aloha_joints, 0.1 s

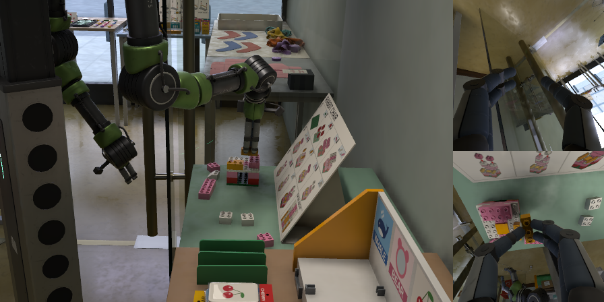R joints -8 -3 95 29 -68 131, 461 -115 893, -8 -1 -100, -61 -79 5, 9, tips 0 -14 144, 12 11 146, -12 13 146. L joints -56 -14 54 -44 -100 1, 242 270 724, 43 46 -78, -19 89 42, 41, tips 0 29 145, 12 -28 147, -12 -28 147. Torso joints 785. Base. Camera -406 -1196 1436, 54 75 -37, 81 -58 2
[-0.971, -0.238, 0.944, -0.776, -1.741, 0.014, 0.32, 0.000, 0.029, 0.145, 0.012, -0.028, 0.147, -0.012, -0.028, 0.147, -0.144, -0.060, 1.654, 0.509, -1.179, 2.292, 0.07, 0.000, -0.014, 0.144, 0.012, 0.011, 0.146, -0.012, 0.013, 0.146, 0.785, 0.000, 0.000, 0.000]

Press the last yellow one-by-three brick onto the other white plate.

[-0.971, -0.238, 0.944, -0.776, -1.741, 0.014, 0.32, 0.000, 0.029, 0.146, 0.012, -0.029, 0.146, -0.012, -0.029, 0.146, -0.344, 0.048, 1.470, 0.400, -0.988, 2.471, 0.00, 0.000, 0.017, 0.127, 0.012, -0.016, 0.131, -0.012, -0.012, 0.133, 0.785, 0.000, 0.000, 0.000]
